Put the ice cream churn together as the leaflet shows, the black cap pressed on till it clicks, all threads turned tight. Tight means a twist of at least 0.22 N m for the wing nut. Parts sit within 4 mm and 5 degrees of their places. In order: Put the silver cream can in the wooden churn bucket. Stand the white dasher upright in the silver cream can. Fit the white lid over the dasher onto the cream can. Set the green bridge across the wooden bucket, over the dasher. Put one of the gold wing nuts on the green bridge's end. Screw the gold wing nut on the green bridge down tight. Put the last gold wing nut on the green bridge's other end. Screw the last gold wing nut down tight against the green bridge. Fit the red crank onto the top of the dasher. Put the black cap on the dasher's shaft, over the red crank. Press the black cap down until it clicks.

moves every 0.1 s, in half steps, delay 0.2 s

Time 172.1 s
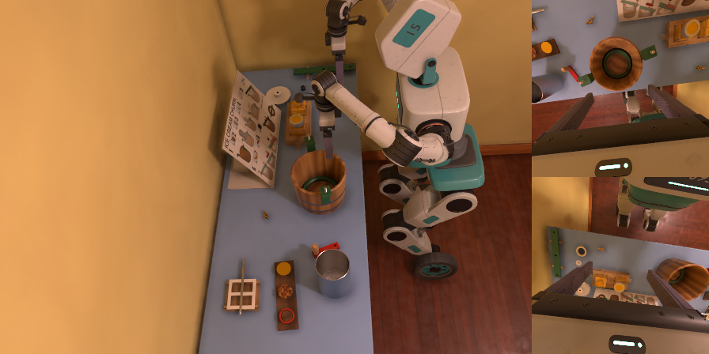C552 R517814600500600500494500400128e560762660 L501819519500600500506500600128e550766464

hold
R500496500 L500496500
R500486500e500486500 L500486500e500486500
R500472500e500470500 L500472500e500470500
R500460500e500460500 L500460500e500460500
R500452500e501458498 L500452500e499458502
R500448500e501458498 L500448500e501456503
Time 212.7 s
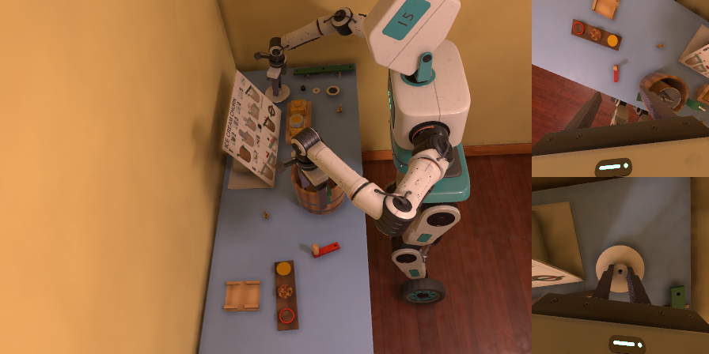C552 R447886659487599505534500594031e525794646 L486814461500600500451500587090e537762408

R507372481499494497500e521432515
R512366472498492499500
R519368462498492499500
R523374449501492498500
R529382436501492498500
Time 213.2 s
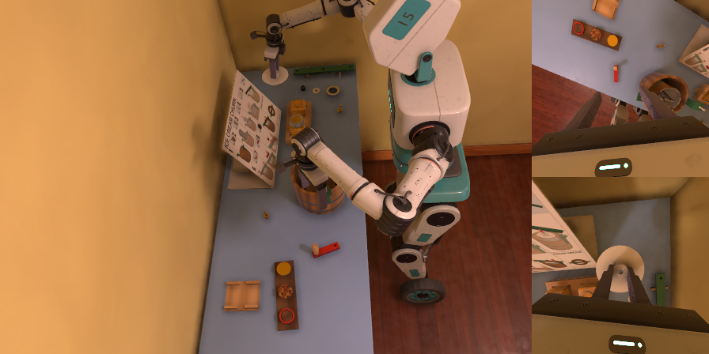C552 R449854654486599504530500596031e531778652 L486814461500600500451500587090e537762408

R535392421499490497500
R540404411499490497500e517454497
R546420398499490497500
R551434389499490497500
R555448382499490497500
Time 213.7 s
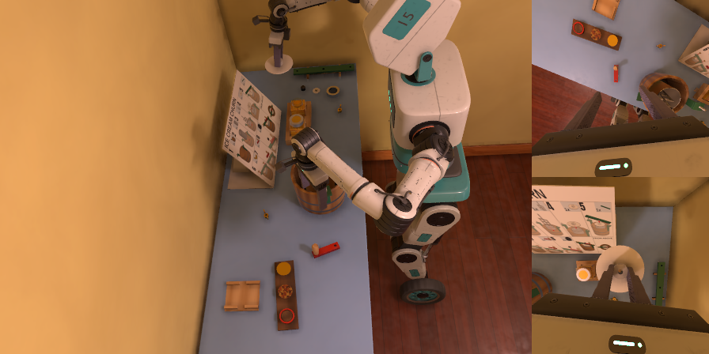C552 R458825634487599504521499598031e538765654 L486814461500600500451500587090e537762408

R555460377499490497500
R556472374499490497500e489468477
R560482371496490498500e486466470
R559492368496490498500e478468464
R560500367498488499500e470468456
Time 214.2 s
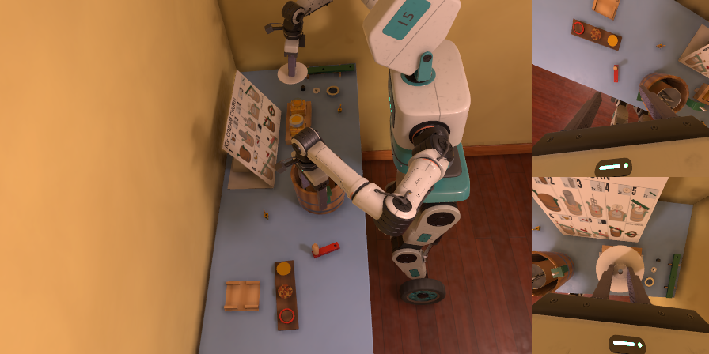C552 R473813603487599504512498599031e539756650 L486814461500600500451500587090e537762408

R560508367498488499500e463470448
R561512369496490498500e462470438
R560520371496490498500
R560524371498490499500
R560530371498488499500
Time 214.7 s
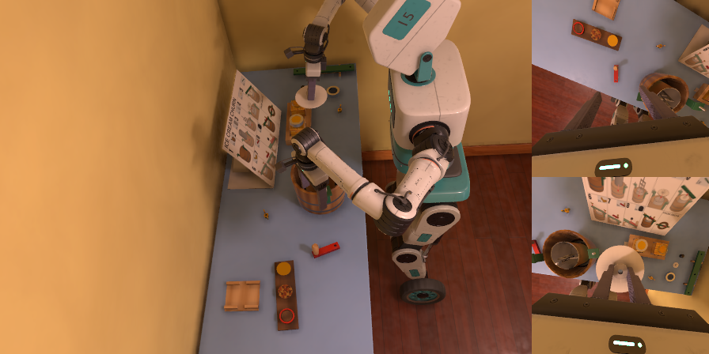C552 R490814568487599502503499600031e531747637 L486814461500600500451500587090e537762408

R560536376496488498500
R556542383496488500500
R551546394496488500500e472492403
R538544419e479498420
R525540445
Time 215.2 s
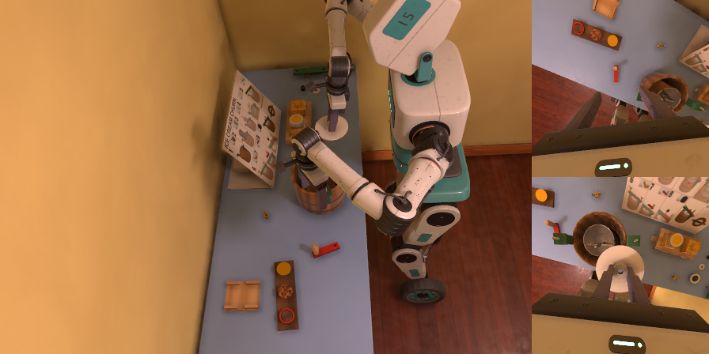C552 R505823537486599500492499600031e520742613 L486814461500600500451500587090e537762408

R512524472
R504508491
hold
hold
hold
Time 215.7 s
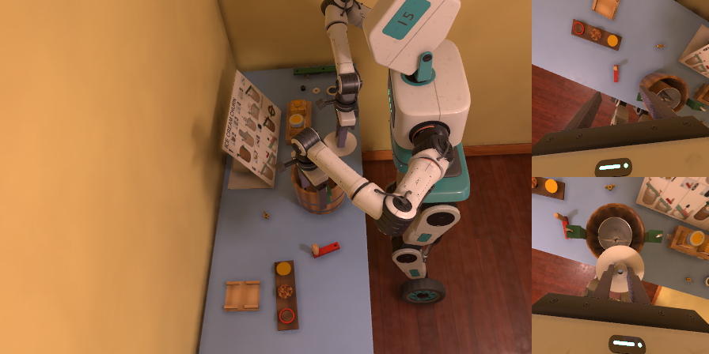C552 R510830527486599499490500600031e517742600 L486814461500600500451500587090e537761408

R480502490
R462504479
R449506472502500501500
R445508471
R449510472
R457512479
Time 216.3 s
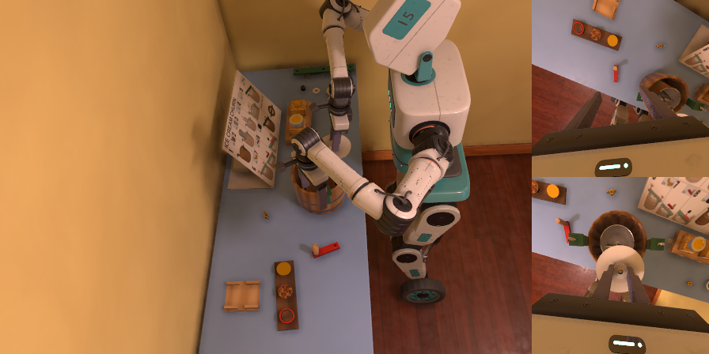C552 R503831523487599499490500600031e515745596 L486814461500600500451500587090e537762408

R473518487
R491526496
R498526499
R496522500
R489518499
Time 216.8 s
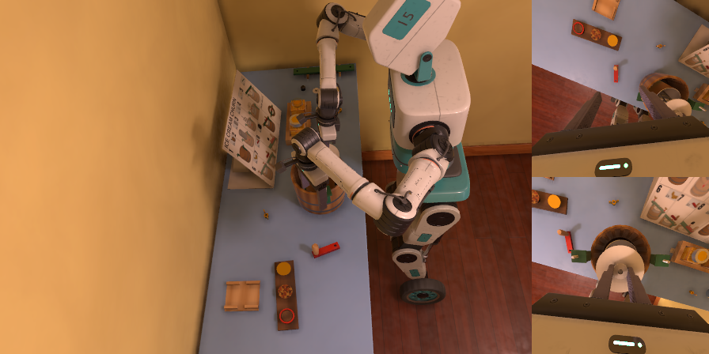C552 R494835518486599499490499600031e512749591 L486814461500600500451500587090e537762408

R483516498
R479514496
R479516496
R486522497499500502500
R492526498
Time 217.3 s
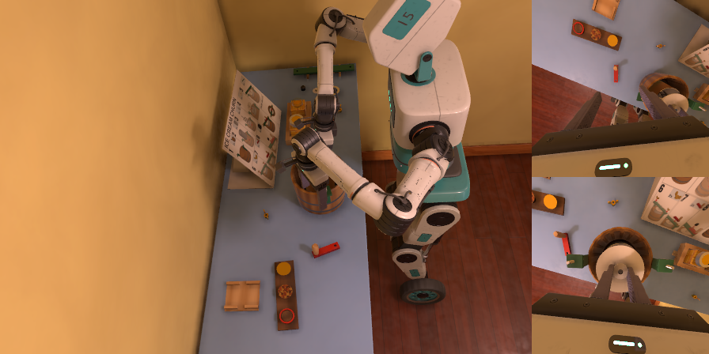C552 R491840518486599499490499599031e510753590 L486814461500600500451500587090e537762408

R496528500
R499530502
R500526500
R501520498
R500514500
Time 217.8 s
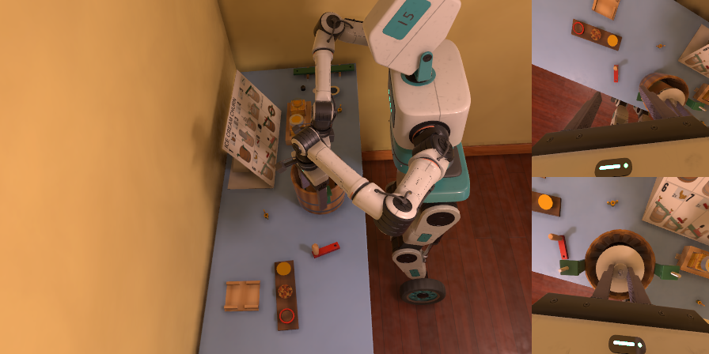C552 R488848518485599499490500599031e509756589 L486814461500600500451500587090e537762408

R500510500
R500506500
hold
hold
R500500500500500500529
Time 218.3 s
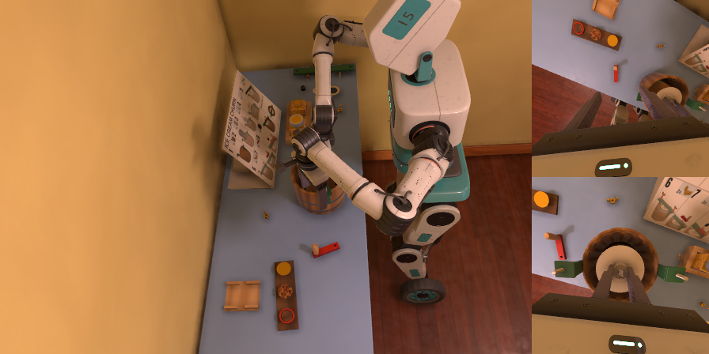C552 R488851517486599499490500599031e508758588 L486814461500600500451500587090e537762408

hold
hold
hold
hold
hold
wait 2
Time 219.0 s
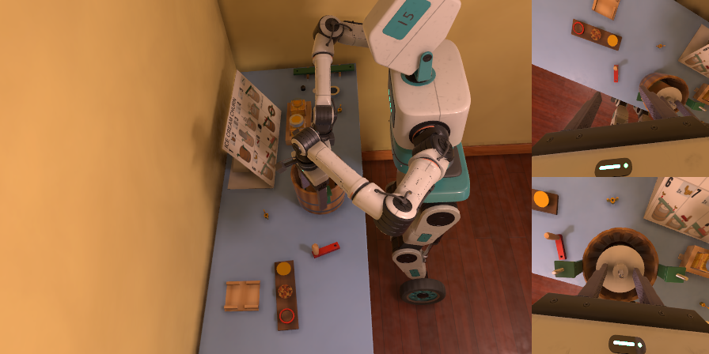C552 R489851517486599499490500599060e508758588 L486814461500600500451500587090e537762408

R503484499
R505464503
R507440513
R508428529501500498500
R503428566503502495500
R496438601505504494500
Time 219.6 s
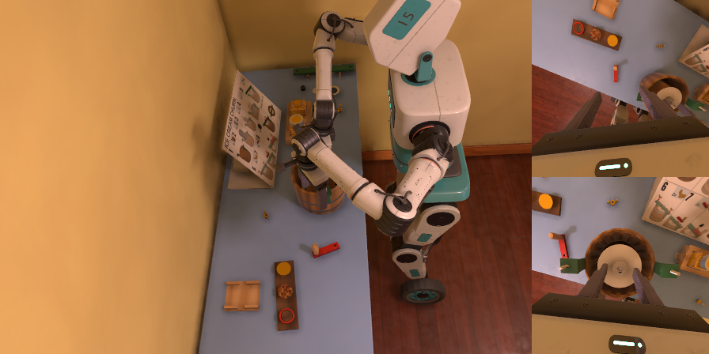C552 R489844518485599499490500599060e510755590 L486814461500600500451500587090e537762408

R492458623506504492500e529482599
R492480632506504492500e531494603
R491496634506504492500e534506602
R490504636506504492500
R493512635506504492500
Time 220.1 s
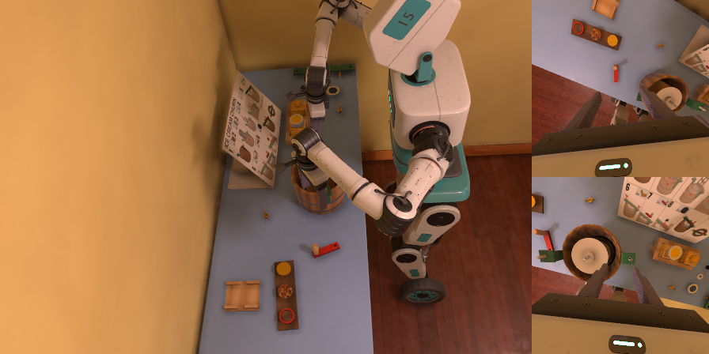C552 R488830545491600502492497600060e516749614 L486814461500600500451500587090e537762408

R493518635505504494510
R496524634505504494500
R498526633504504496500e555528577
R501530632504504496500e559528570
R504530631504504496500
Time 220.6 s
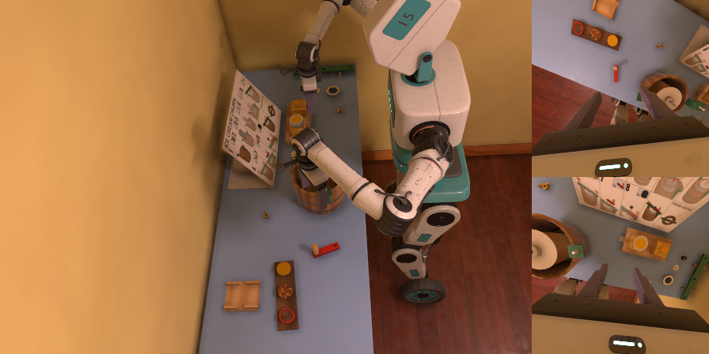C552 R486833582497600506496494600060e528756640 L486814461500600500451500587090e537762408

R506534631504504496500
R508538631504504496500
R511542631504504496500
R512544629
R515546626504502497500
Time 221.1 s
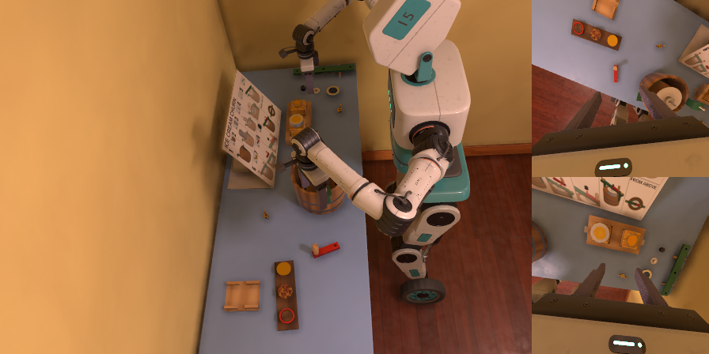C552 R487842618502600509499491600070e545766658 L486814461500600500451500587090e537762408

R518548625504504496500
R520550626504504496500
R521554624504504497500
R524556622504504497500
R526558618504504497500
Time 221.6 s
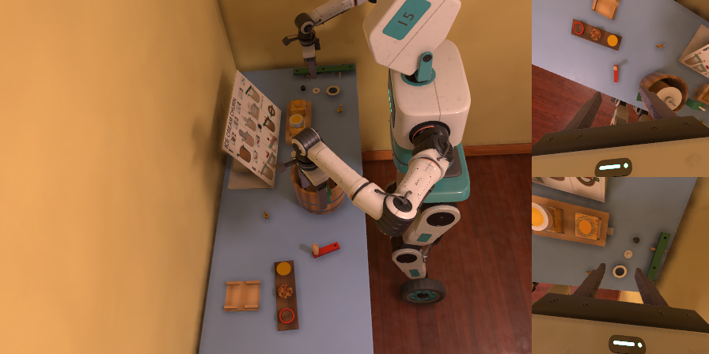C552 R492855653506599511501489599070e559777666 L486814461500600500451500587090e537762408

R525560611504504497500
R522560598
R515554572
R509544545e497518501
R504524520
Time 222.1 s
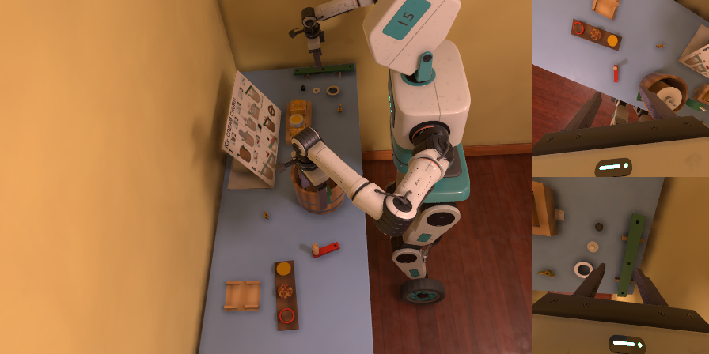C552 R498872683509599512504487599070e564783668 L486814461500600500451500587090e537762408

hold
hold
R498500499
hold
hold
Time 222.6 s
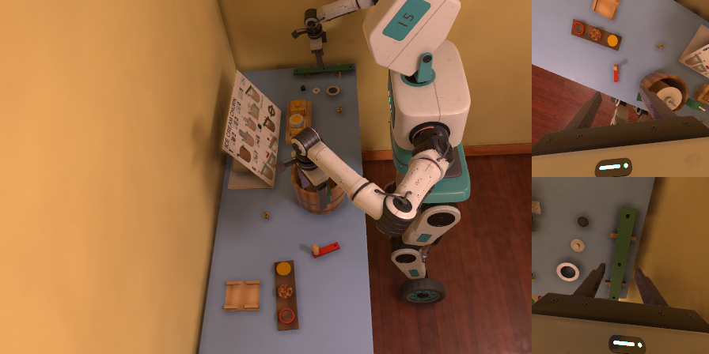C552 R500877690509599513504487599070e564786668 L486814461500600500451500587090e537762408

hold
R503526499
R506552501498500499482
R506560505
R505556507
R504544504
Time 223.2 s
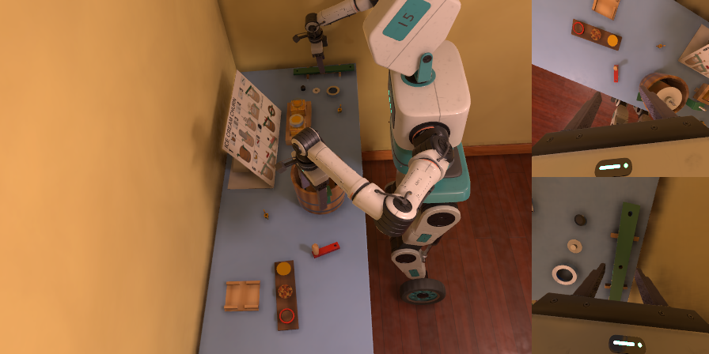C552 R500885690509599512504487599070e562787667 L486814461500600500451500587090e537762408

R503528504
R501512503
R500504500
hold
R500500500500500500464
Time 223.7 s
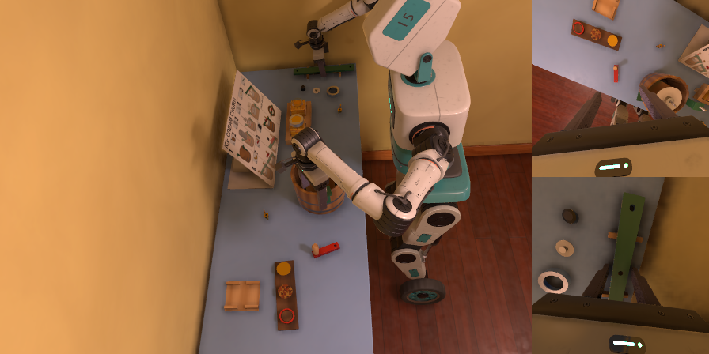C552 R501893691509599512505488599052e558789666 L486814461500600500451500587090e537762408

hold
hold
hold
hold
hold
hold
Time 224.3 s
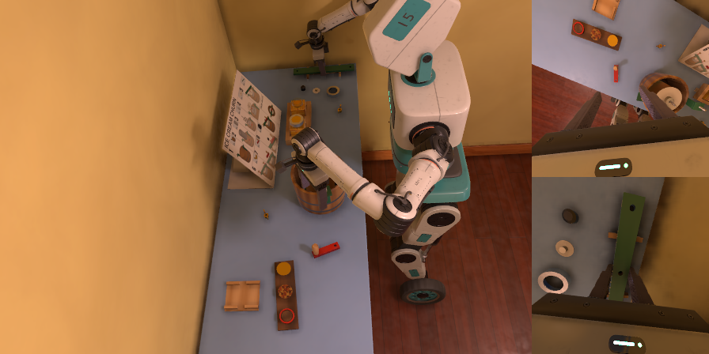C552 R501893691509599512505488599037e558789666 L486814461500600500451500587090e537762408

hold
R500482500
R499464497500502500500
R494444481500506500500
R489430463500514500500
R480420432499526502500
R475420407498534504500
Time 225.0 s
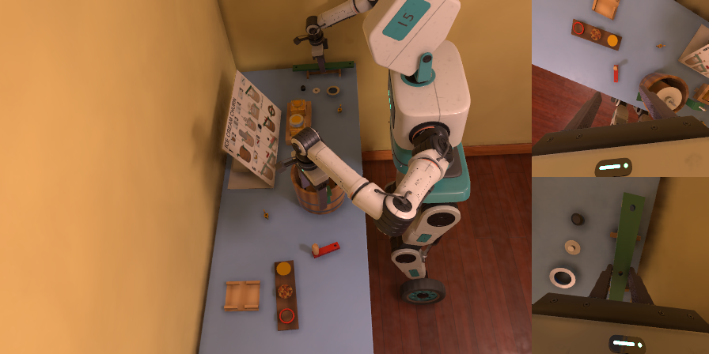C552 R501885688509599512508487599037e561788667 L486814461500600500451500587090e537762408

R472424390496534503500
R471430383497532501500
R473436379497528501500e467472490
R475442376497526501500
R478444373497524501500
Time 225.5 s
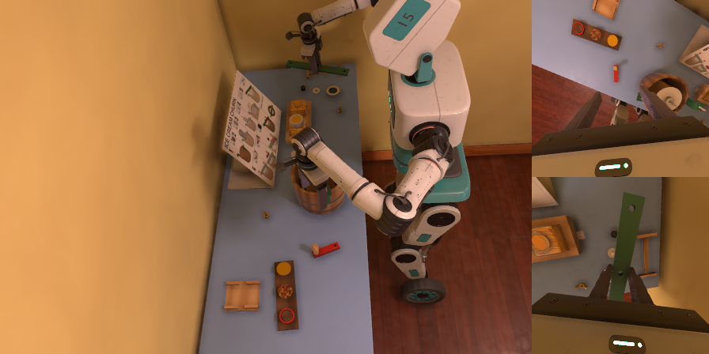C552 R494864661510599508537489592037e561784667 L486814461500600500451500587090e537762408

R481448372498524499500
R484452371498522499500
R485454369497520501500
R487456369497520501500e438468462
R489458369497522501500e436462454
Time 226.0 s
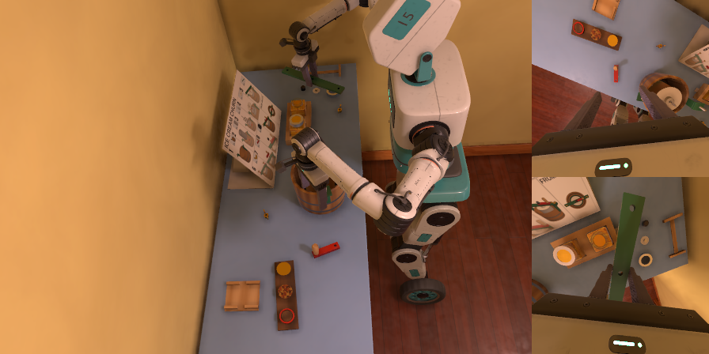C552 R489850627511599505556490582037e548777662 L486814461500600500451500587090e537762408

R492460369497520501500e435464447
R494462369498520499500e434470440
R496466369498520499500e436470432
R496468369497520501500e439470425
R496470369497520501500e444470420
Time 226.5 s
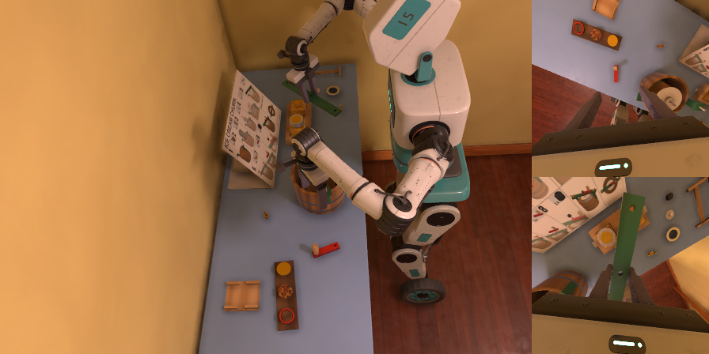C552 R487840591511599502571491570037e531768648 L486814461500600500451500587090e537762408

R499472368498520499500
R501474369498520499500
R501478369499522502500
R504482368497524501500
R505486369498526499500
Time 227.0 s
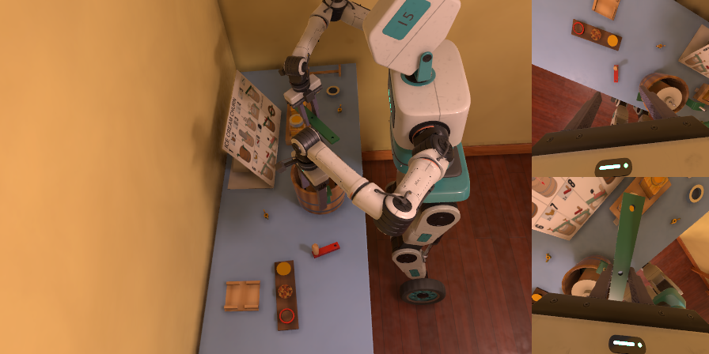C552 R487833555512599499583491555037e515760625 L486814461500600500451500587090e537762408

R504494375498528499500
R504502384498530499500
R503514414498532499500
R502524447498530499500
R498518477498520499500
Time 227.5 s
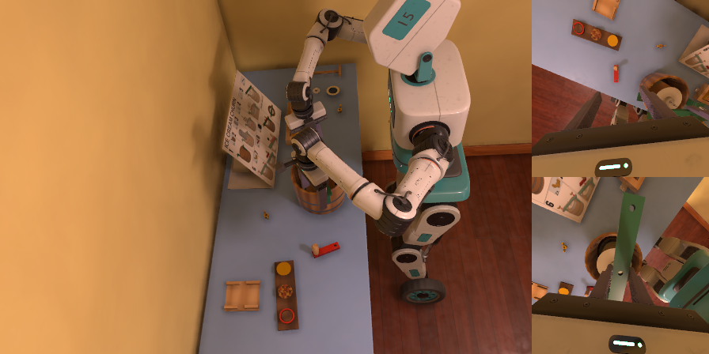C552 R489831522512599496595490531037e508758596 L486814461500600500451500587090e537762408

hold
hold
hold
hold
hold
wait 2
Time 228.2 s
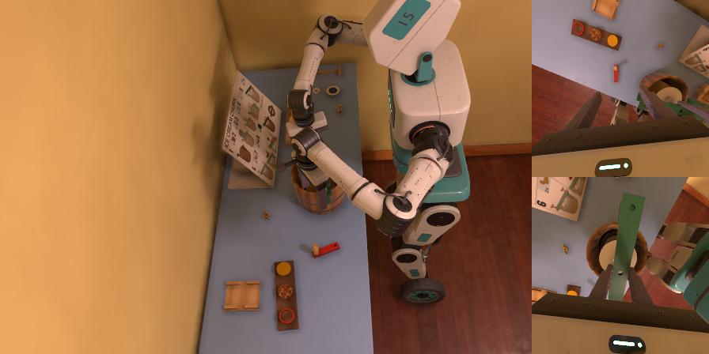C552 R489834517512599494598490519037e508759591 L486814461500600500451500587090e537762408

R501498503
hold
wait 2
R499512502
R500524504497498501500
R503526504
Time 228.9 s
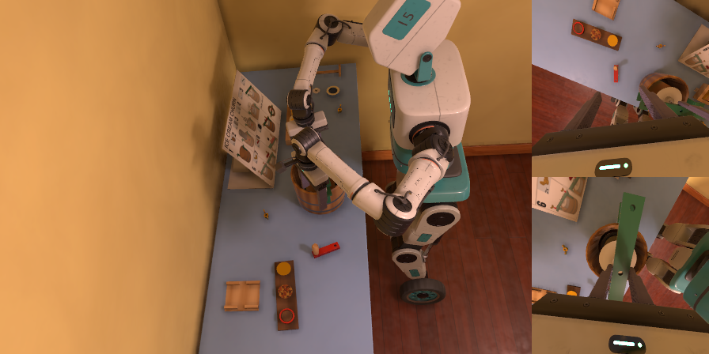C552 R489835517512599494598490520037e508759591 L486814461500600500451500587090e537762408

R502522501500500500500
R500520500
R498518499
R501518498
R501520498
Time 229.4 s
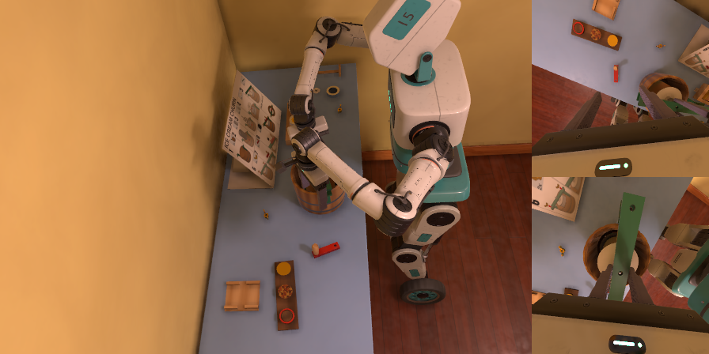C552 R489842518512599494597490520037e507762592 L486814461500600500451500587090e537762408

R501518498
R501514498
R500512500
R499512502
R499508502
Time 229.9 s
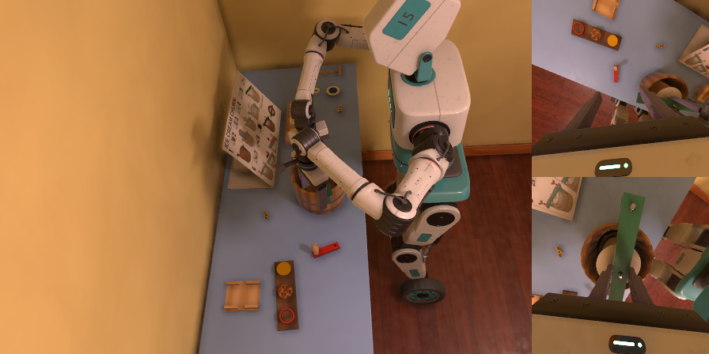C552 R489847518512599494597490520037e506765591 L486814461500600500451500587090e537762408

hold
hold
R500502500500500500525
hold
hold
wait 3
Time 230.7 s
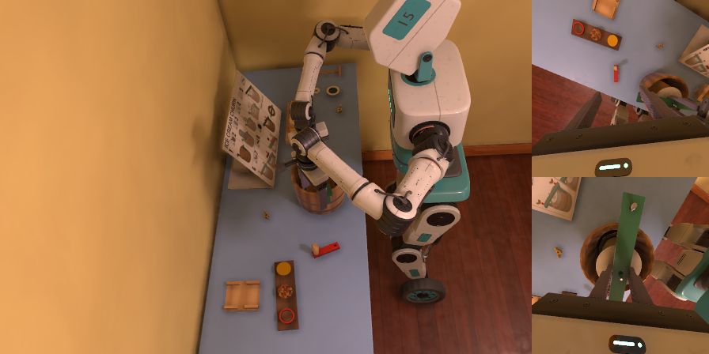C552 R489848518512599494597490520043e505766591 L486814461500600500451500587090e537762408

hold
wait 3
R499482502
R496462504500502500500
R492440516500506500500
R492428534502512501500
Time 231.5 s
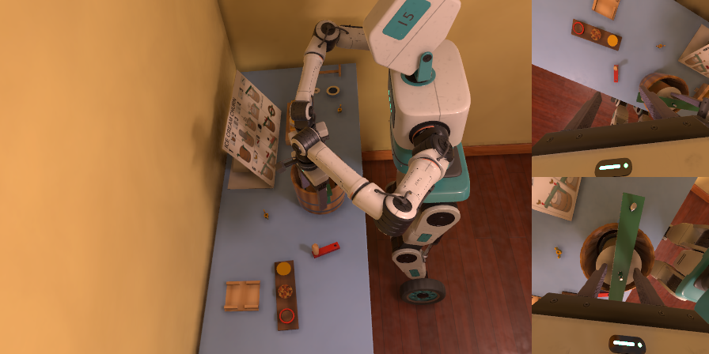C552 R489847518512599494597490520062e506765592 L486814461500600500451500587090e537762408

R495438573504520502500
R498458611506526501500
R505486630506526501500
R510512632506522501483
R516530633506520501500e545500607
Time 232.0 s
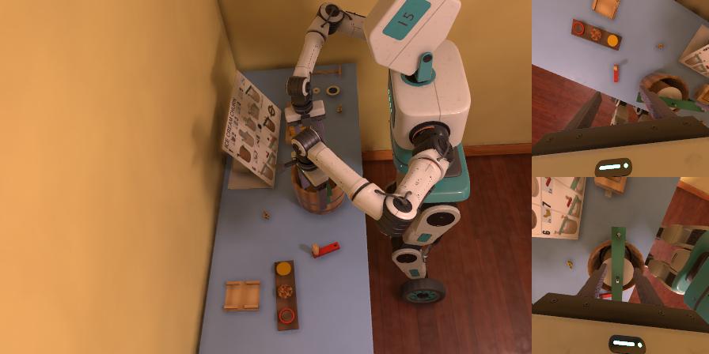C552 R487832533509599494599491506062e510756606 L486814461500600500451500587090e537762408

R520540631504518500500e551508604
R524546626504518500500
R528550623504516502500
R531556621504516502500
R535560618504516500500
